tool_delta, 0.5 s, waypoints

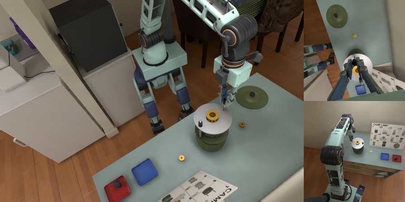R 163 586 433, -1 100 -1, 51 0 -86, 15. Base. Camera 1706, -16 77 62, 98 20 0

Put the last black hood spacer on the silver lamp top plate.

R500500511500500500496 B500500500
